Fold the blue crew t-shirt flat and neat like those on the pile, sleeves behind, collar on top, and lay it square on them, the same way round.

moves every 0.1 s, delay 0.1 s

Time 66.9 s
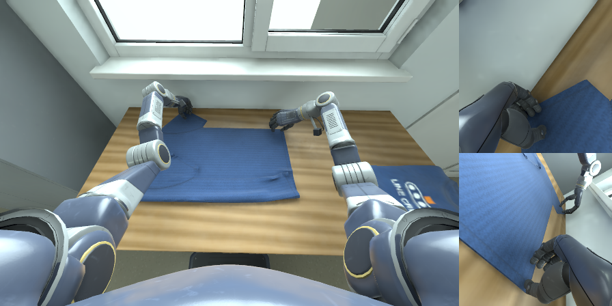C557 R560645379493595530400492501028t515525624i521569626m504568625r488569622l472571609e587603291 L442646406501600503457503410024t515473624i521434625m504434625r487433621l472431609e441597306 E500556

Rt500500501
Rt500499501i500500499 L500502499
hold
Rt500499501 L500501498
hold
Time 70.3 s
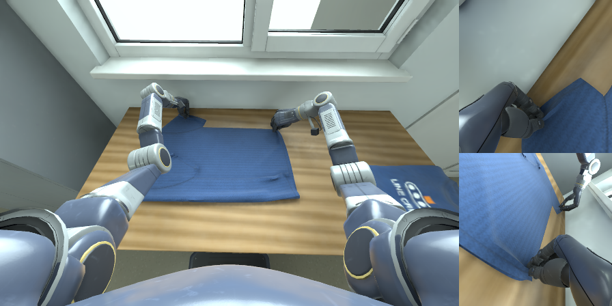C556 R558645379493595530400492501000t515547624i523556627m505546625r488547621l472549609e586603292 L441645404501600503457504410000t515461625i521448626m506450626r487453622l472452609e442600304 E500556

R500497497500500498500 L500492495
R500495495501500497500m500490495 L500487494500499500500
R499491494502500496500t504531483i496475489m500491495 L500482491501498501500
R499489494502500496500t502523489i496479492m500493497 L500478489501497501500
R499487493502500497500t501515494i497484494m499495498 L499475486501496500500
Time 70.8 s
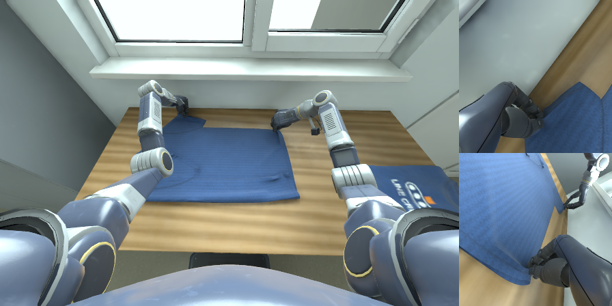C557 R558642377498595532400498500000t516549624i523557627m506547625r488547621l472549609e588605289 L441639400500600504460504408000t515461625i521448626m506450626r487453622l472452609e443604301 E500556

R500487491502500498500 L499474483502496500500
R500487489503500499500t502518492i500483494m500495497 L499473480503496500500
R499487488504500500500t503522490i498482493m501494497 L499472478504496500500
R500487487504501501500t500495500i499495498m500505500r500504500l500503500 L499473476504495499500
R500488487504501501500t500494500l500504500 L500476476504495499500
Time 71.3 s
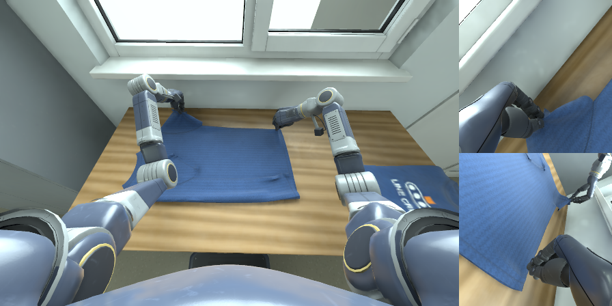C557 R558635372501593538400500500000t515549624i522554627m504546625r488547621l472549609e590609283 L441624390500599510468509406000t515461625i521448626m506450626r487453622l472452609e446612295 E500556

R499490488504501500500 L500480477505496499500
R499492489504501500500t502516492i498485494m500498498 L499484480505497500500
R499495490503501501500t503522490i498482493m500496498 L498487484503498500500
R499496493t501512495i498488496m500499500 L499490487502498499500
R499497495501500500500t500500499i496495498m500502501 L499493490502498499500
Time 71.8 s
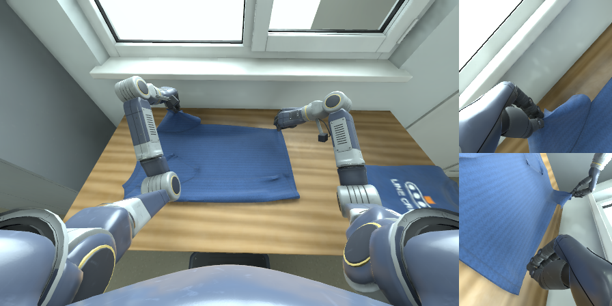C557 R558631367500590544400499503000t515552621i526549625m504547624r488551621l472553609e590613277 L440615380500598518474518405000t515460625i521448626m506450626r487453622l472452609e447617289 E500556

R500498496501500500500t499492502i496502500m500502501 L499496493502499500500
R500499497t500493502i499500500 L500498496
Rt500495501 L500499498
Rt499495501i500498500
Rt499494501i500499500
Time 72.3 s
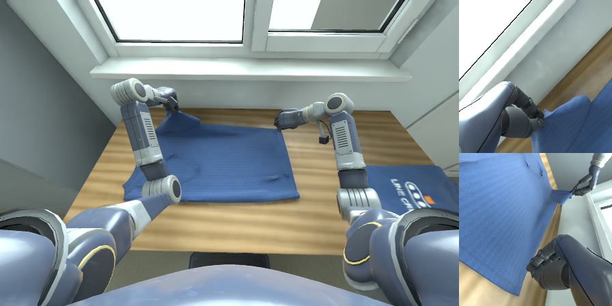C557 R558631366500589545400499503000t514551620i523552626m504548624r488551621l472553609e590613276 L440613378500598521476520405000t515460625i521448626m506450626r487453622l472452609e448618288 E500556

Ri500499500
Rt498494501m499503502
Rt498494501i501500500
hold
Rt498494500i501501500
R500499500t497490501i501505501m499507502r500503501l500503501
R500499501499501500500t497481503i501514503m498512503r500509501l499510501
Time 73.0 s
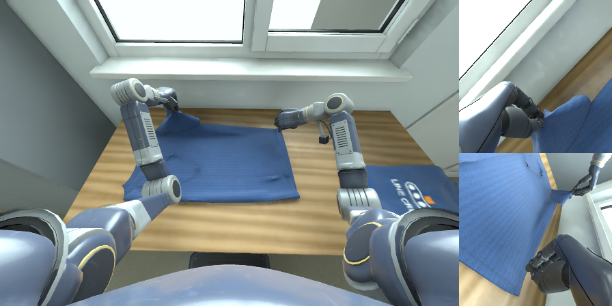C557 R558631366500590545400499503000t514549619i524550626m503547624r488551621l472553609e590613277 L440613378500598520475520405000t515460625i521448626m506450626r487453622l472452609e448618288 E500556

R500500503497501500500t497474503i502521504m499520503r500512500l500514500
R501500504495500500500t499480502i501519503m500516501r499517501l501514499
R501501506494500500500t501490500i499507499r500511500
R501503508493501500500t502497501i499506499m501505500l501505500
R501505509491501500500t502500501i498505499l500502500
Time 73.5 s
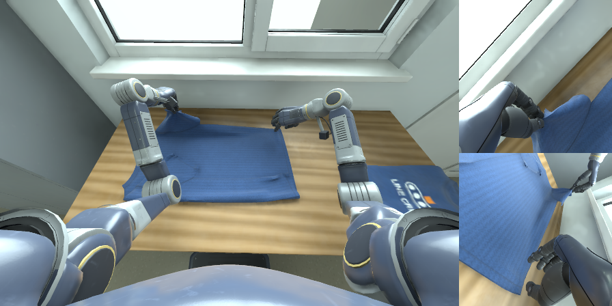C557 R558631369500593537400499504031t512522622i525568629m502568626r487570622l473570609e591609283 L440613378500598520475520405000t515460625i521448626m506450626r487453622l472452609e448618288 E500556

R501507510490501500500t501501501i498502498m501501499
R501509510489501500500t501501501i498498498
R501511510489501500500t501501501
R500511509491501500500
R499511508492502501500i499499499
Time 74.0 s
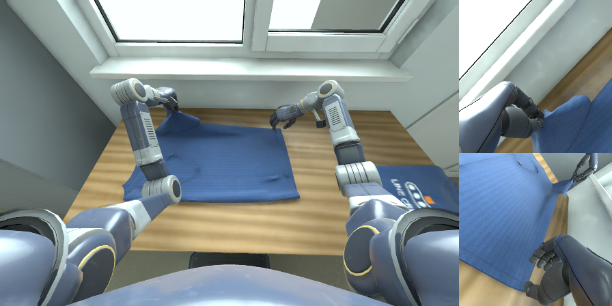C557 R559636374501598519400500505033t514523624i522571626m503570625r488570622l472572609e588601292 L440613378500598520475520405000t515460625i521448626m506450626r487453622l472452609e448618288 E500556

R498512506493502501500t501501501
R497512504494501501500
R497511502496501501500t501501500
R497509501497501501500
R497507500
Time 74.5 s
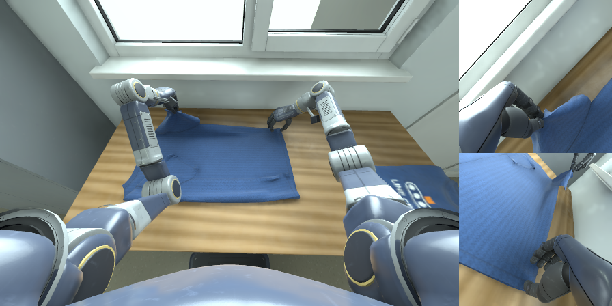C557 R558643377499600506400498508031t515524625i521570625m503570625r488570622l472572609e583595299 L440613378500598520475520405000t515460625i521448626m506450626r487453622l472452609e448618287 E500556

R498504500499500500500
hold
R499501499
hold
hold
hold
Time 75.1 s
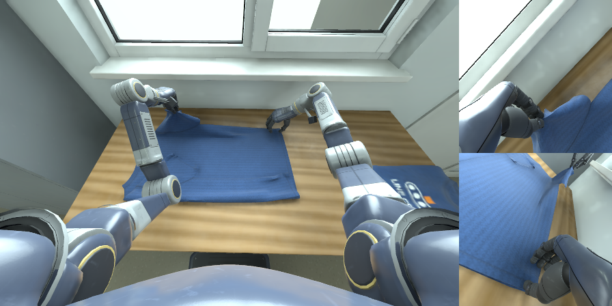C557 R557645377498600503400498508031t515524624i521570625m503570625r488570622l472572609e581594301 L440613378500598520475520405000t515460625i521448626m506450626r487453622l472452609e448618288 E500556

hold
R500502499t499501500
hold
Rt499501501
hold
R500503499i499500500
hold
R499503498
Rt498500499
R500502498i501500500
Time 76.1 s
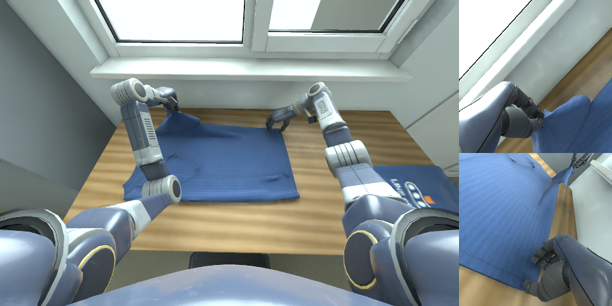C556 R557645378499600504400499508031t516524625i520570625m503570625r488570622l472572609e581593302 L440613378500598520475520405000t515460625i521448626m506450626r487453622l472452609e448618288 E500556

Rt498501499
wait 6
Rt500500501
Ri499500500
hold
R500502499
hold
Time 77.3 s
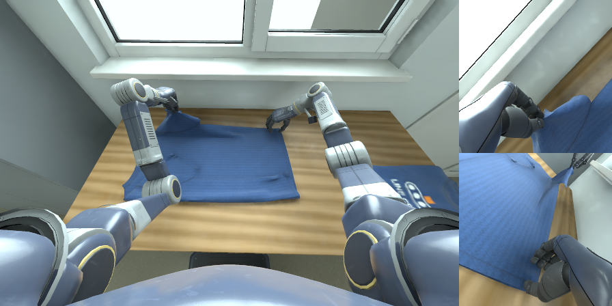C556 R557645377499600504400498508030t514525625i520570625m503570625r488570622l472572609e581594301 L440613378500598521475520405000t515460625i521448626m506450626r487453622l472452609e448618288 E500556

Ri501500500
hold
Rt500499500
hold
R500503498
Rt500499499
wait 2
Rt500498500r500499500
R500503498t500503500i500498500m501499500r500494500l500495500
Rt501509499i500496499m501497499
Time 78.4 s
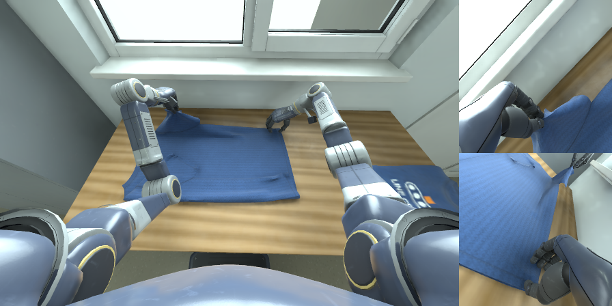C557 R557646378499600504400498508031t515524624i521569625m504570625r488569622l472571609e581593301 L440613378500598520475520405000t515460625i521448626m506450626r487453622l472452609e448618288 E500556

Rt501514498i499493499m500496499
Rt501511498l500498500
Rt500504500i500497500m500498500r500498500l500497500
Rt500498501m500498500r500497500l500496500
Rt500496501r500497500
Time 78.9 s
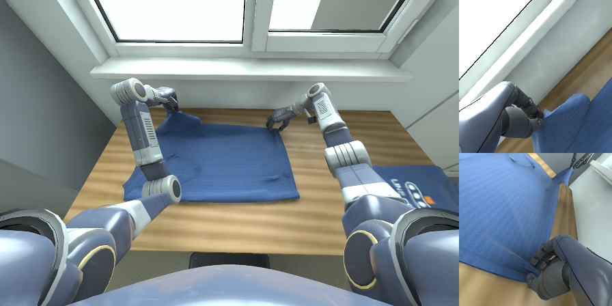C557 R557646378498600504400498508014t516536622i521564624m504566624r488564622l472566609e581593301 L440613378500598520475520405000t515460625i521448626m506450626r487453622l472452609e448618288 E500556

Rt500507498i500494499m500496499r500497500l500498500
Rt502519493i499488496m500493498
Rt503527487i499484494m500491497l500499500
Rt503522490i499486495m500492498r500498500l500498500
Ri500486495r500498500l500497500
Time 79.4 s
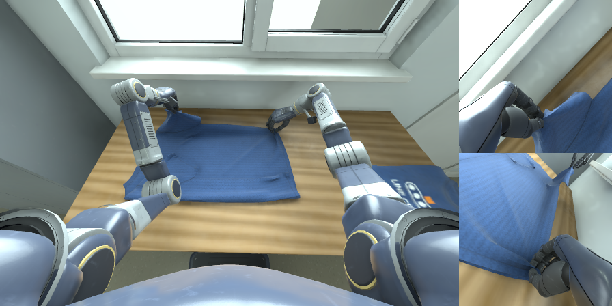C557 R557646377498600503400498508000t516544620i520559623m504560623r488560622l472562609e581594301 L440613378500598520475520405000t515460625i521448626m506450626r487453622l472452609e448618288 E500556

Rt503519490i500485495m501493498r500497500
Rt503521489i500483494m501492497r500497500l500497500
R501502498m501491497r500497500
R501503498t503522489l501498500
Rt503523488i499482493m500490496r500498500l501498500
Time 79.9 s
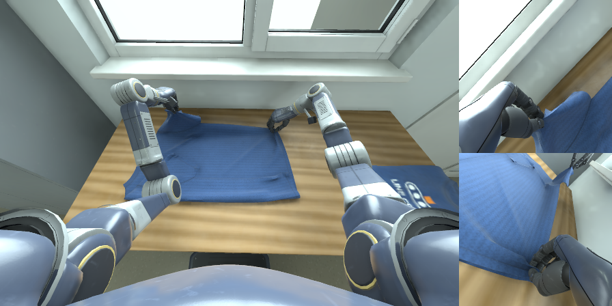C557 R557646378498600504400498508000t517545621i521559625m504559625r488555622l472557609e581593301 L440613378500598521475520405000t515460625i521448626m506450626r487453622l472452609e448618288 E500556

Rm500490496
Ri499481493r500498500l500498500
Rm501490496
Rt503524487i498481492
R501503497t502525487i497481492m501489496r500499500l500499500
hold
Rl500499500
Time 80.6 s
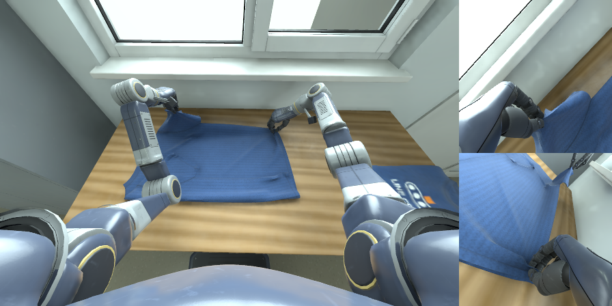C556 R557646378498600504400498508000t517544621i521558625m504557625r488552622l472555609e581593302 L440613378500598520475520405000t515460625i521448626m506450626r487453622l472452609e448618288 E500556

Rt503526486i499480491m500489495r500499500l500499500
hold
hold
R501502499
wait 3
R501500498
R501498498501501499500
R501495497503501499500
R501490495504500499500
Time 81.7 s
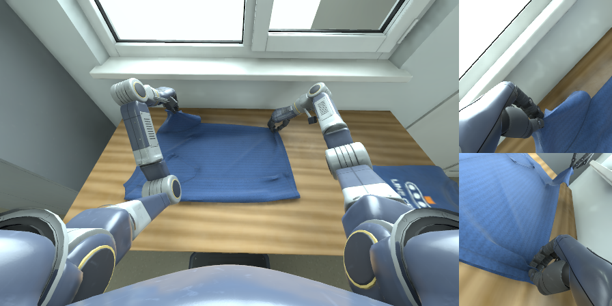C557 R557645377499600505400498509000t516544621i520558625m503557625r488551622l472553609e581594300 L440613378500598520475520405000t515460625i521448626m506450626r487453622l472452609e448618288 E500556

R501486493505500498500
R501484491506501498500
R500484489507501500500
R500483487508500500500
R500485486508500500500
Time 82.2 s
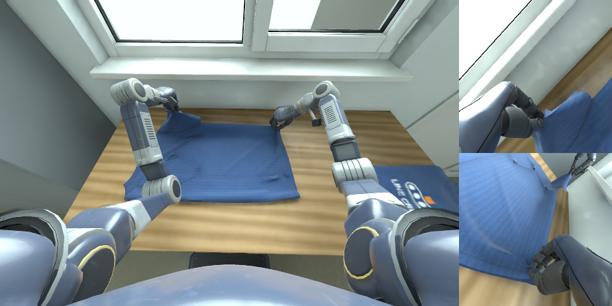C557 R558637373501599516400499510000t516544621i520558625m503557625r488551622l472553609e587601293 L440613378500598520475520405000t515460625i521448626m506450626r487453622l472452609e448618288 E500556

R500487485508500500500
R500490486507500500500
R500493489505499500500
R499495492504499500500
R499496494503500500500
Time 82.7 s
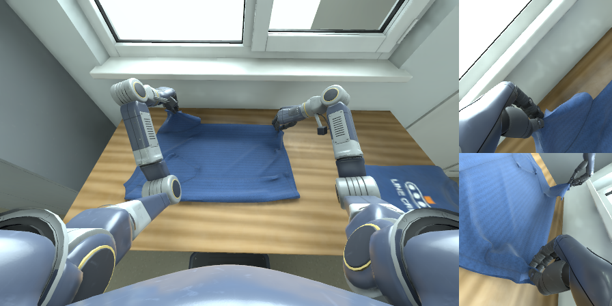C557 R558631367501595530400498509000t516544621i520558625m503557625r488551622l472553609e590610282 L440613378500598520475520405000t515460625i521448626m506450626r487453622l472452609e448618288 E500556

hold
hold
hold
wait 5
R500500499
Re501494499 L500500499e502496498
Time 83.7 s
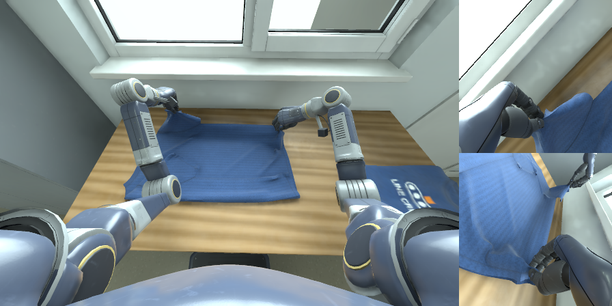C557 R558631367501595531400498509000t516544621i520558625m503557625r488551622l472553609e590610282 L440613378500598520475520405000t515460625i521448626m506450626r487453622l472452609e448618288 E500556

Re500491498 Le502493495
Re498491497 Le501492494
R499501498e497491497 Le500491493
Re496489497 Le500490492
Re496487497 Le500488492
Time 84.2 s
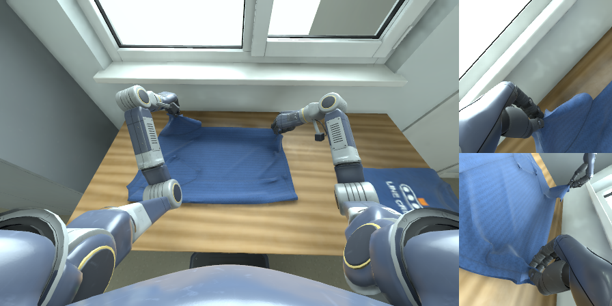C557 R558638366501595531400498509000t516544621i520558625m503557625r488551622l472553609e589613280 L440620378500598520475520405000t515460625i521448626m506450626r487453622l472452609e448621285 E500556

Re496486497 Le501487491
Re496485497 Le501486491
Re496484498 Le500486491
Re496484498 Le500485492
Re496484498 L499500499e500485492
